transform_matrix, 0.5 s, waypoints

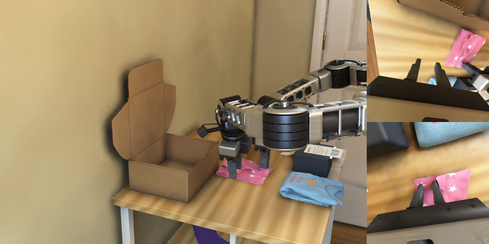R 444 81 17, 0 1 -100, -31 95 1, 22. L 405 302 96, 8 -25 -97, 30 -92 26, 36. Base. Camera -257 1237 652, 64 -69 -34, -74 -68 0
right matrix: -0.951 -0.308 -0.002 0.444 -0.308 0.951 0.013 0.081 -0.002 0.013 -1.000 0.017; gripper: 0.022
left matrix: 0.951 0.299 0.076 0.405 0.308 -0.919 -0.245 0.302 -0.003 0.257 -0.966 0.096; gripper: 0.036
base: 0.000 0.000 0.000

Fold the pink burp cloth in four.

right matrix: -0.951 -0.308 -0.003 0.439 -0.308 0.951 0.013 0.095 -0.001 0.013 -1.000 0.016; gripper: 0.042
left matrix: 0.951 0.299 0.076 0.405 0.308 -0.919 -0.246 0.302 -0.004 0.257 -0.966 0.096
